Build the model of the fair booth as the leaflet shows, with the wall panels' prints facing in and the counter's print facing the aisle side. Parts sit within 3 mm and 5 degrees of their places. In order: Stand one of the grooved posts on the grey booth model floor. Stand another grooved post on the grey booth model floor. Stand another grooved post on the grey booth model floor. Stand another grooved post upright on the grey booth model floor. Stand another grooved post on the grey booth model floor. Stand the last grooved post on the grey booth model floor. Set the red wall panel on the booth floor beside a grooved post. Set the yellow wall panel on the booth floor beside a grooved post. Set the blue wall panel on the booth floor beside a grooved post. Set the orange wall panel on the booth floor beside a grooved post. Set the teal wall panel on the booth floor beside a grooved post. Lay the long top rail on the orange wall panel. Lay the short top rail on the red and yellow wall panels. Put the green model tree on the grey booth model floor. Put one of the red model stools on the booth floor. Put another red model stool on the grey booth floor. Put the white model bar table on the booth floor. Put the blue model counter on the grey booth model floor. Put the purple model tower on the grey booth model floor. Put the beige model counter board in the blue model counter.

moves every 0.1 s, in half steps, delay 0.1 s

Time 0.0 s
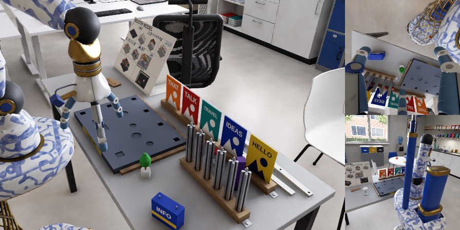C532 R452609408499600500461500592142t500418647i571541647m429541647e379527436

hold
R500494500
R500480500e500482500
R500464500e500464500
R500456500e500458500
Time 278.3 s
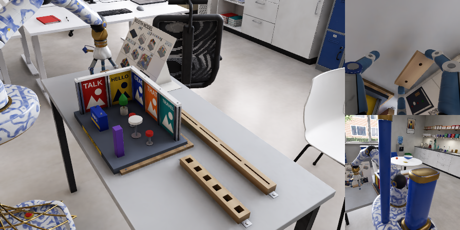C532 R419661599502600500574499567113t500436648i557529647m441530646e382554542

R505428420497504501500
R503426419497504501500
R503426419497504501500
R505428420497504501500
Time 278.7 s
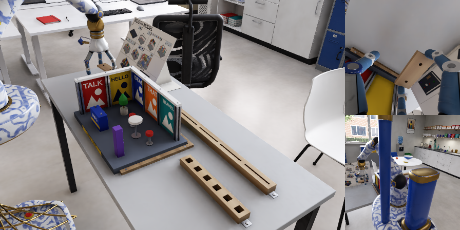C532 R419646581502600500576499565113t500436648i557529647m441530646e378537527

R504430422497504501500
R504436417
R505446409499504502500
R506468401500506500500
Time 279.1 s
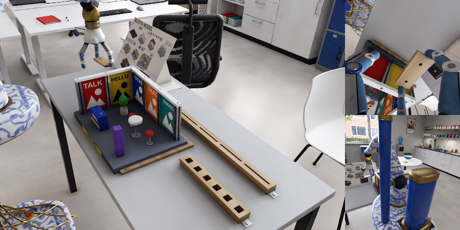C532 R420631563501600500578499563113t500436648i557529647m441530646e371526513

R506488396498506499500
R505498394497506501500
R506500392
R506500392497504501500
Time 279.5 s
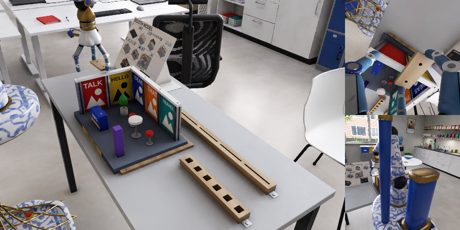C532 R421627541501600500580499559113t500436648i557529647m441530646e365519501

R508504393498506499500
R507514399498506499500
R504530406497506501500
R504558428
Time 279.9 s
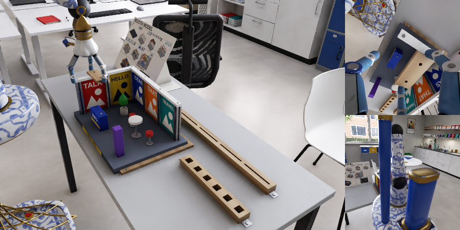C532 R422628518501600500582499557113t500436648i557529647m441530646e361517493

R502582449500502500500
R501578466
R501562477
R501540487
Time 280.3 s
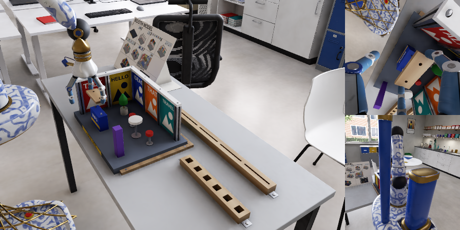C532 R422643505500600501584499555113t500436648i557528647m441530647e370520493

R500522496498502499500
hold
hold
hold
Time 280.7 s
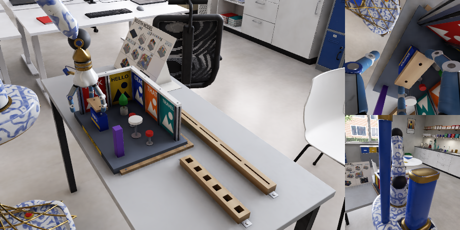C532 R423649504501600500584499554113t500436648i557528647m441530646e374522494

R500500500
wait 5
R501506498503498499500
R502512496503498497500
R502512496503500497500
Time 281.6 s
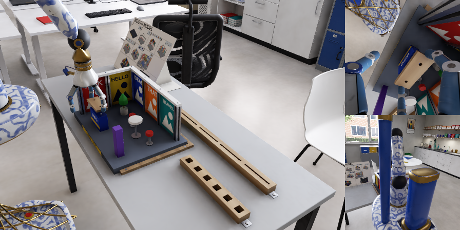C532 R423650504501600500584499555113t500436648i557528647m441530647e375522494

R501512498503498497500
R498512499
R500512500
R500510500
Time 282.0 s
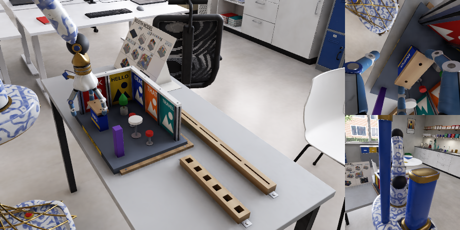C532 R423653503503600503583496556113t500436648i557528647m441530646e377523493

R500510500
R500508500
R500506500
R500506500
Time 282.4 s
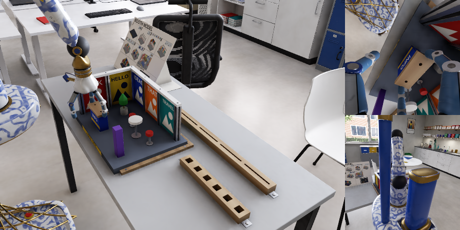C532 R423655503503600503583496556113t500436648i557529647m441530646e379524494

R498508499
hold
hold
hold
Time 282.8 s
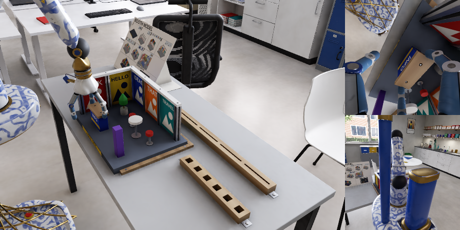C532 R423656503503600503583496556113t500436648i557529647m441530646e379524494

hold
R500500500
Rt500496500i495501502m506500502
Rt500490500i505507502m496506502
R500496500t500487499i512511500m490509500
R502480501i512510498m490509499
R501460498t500492499i508506498
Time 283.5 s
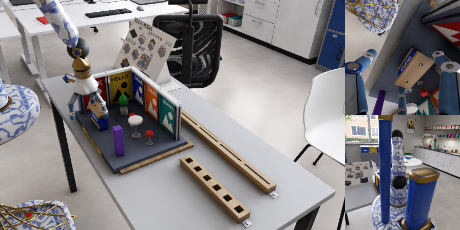C532 R423656503503600503583496556128t500427648i562535648m437535648e379524494

R500434496i503502499
R503412493
R510402480
R516400466
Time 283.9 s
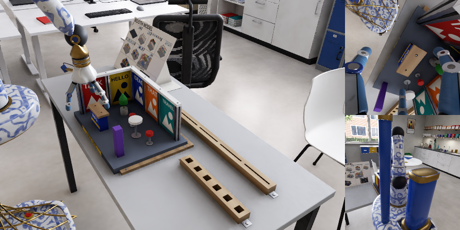C532 R423642503504600503583496556142t500419647i569540646m430540647e368519491

R518404456
R519410454
R519422458
R516438466
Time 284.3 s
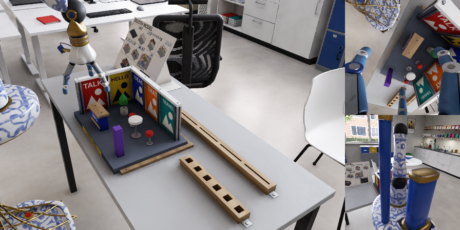C532 R427621494504600503583495555142t500419647i569540646m430540646e356515486

R512460477
R505480489
R502492496
hold
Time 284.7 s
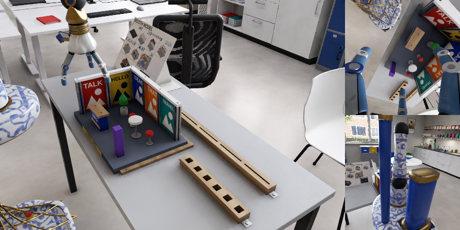C532 R429612489503600503583496555142t500419647i569540646m430540646e353515485

hold
hold
hold
hold
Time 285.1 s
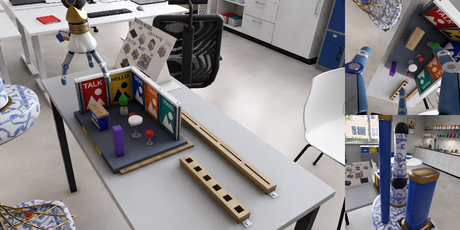C532 R429611488503600503583496555142t500419647i569540646m430540646e353515485

hold
hold
hold
hold
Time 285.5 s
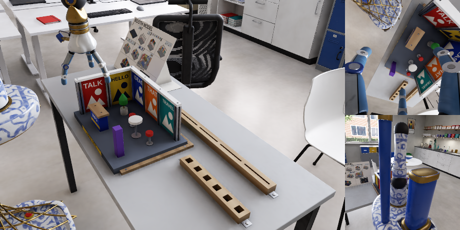C532 R429611488503600503583496555142t500419647i569540646m430540646e353515485

done
